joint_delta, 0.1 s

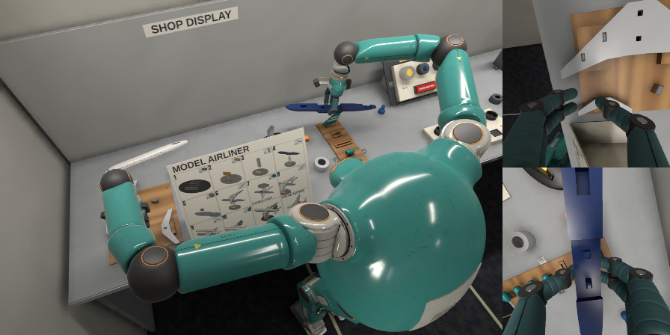R joints 100 67 -81 104 -79 83 -90, 467 -194 139, 2 3 -100, 85 -52 1, 20, tips 0 -17 143, 12 19 145, -12 19 145. L joints 79 107 -84 93 -74 77 -18, 359 575 100, -5 2 -100, 94 -33 -6, 25, tips 0 22 145, 12 -21 147, -12 -21 147. Torso joints 473. Base. Camera -156 474 930, 54 -28 -80, -49 -87 -3

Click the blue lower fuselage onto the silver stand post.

R502470509500491498442485t500530484i500473488m500472488 L500500500500500500500499t500500501i500500500m500500500 B500500500
